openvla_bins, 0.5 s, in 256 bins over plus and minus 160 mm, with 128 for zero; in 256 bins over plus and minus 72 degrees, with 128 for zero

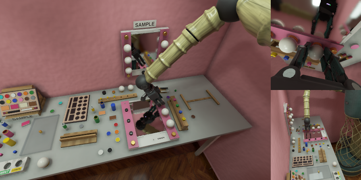R 167 75 856, 54 52 67, -18 -70 69, 43. Camera 1541, 0 -70 -72

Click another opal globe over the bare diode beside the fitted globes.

128 126 126 128 128 128 78
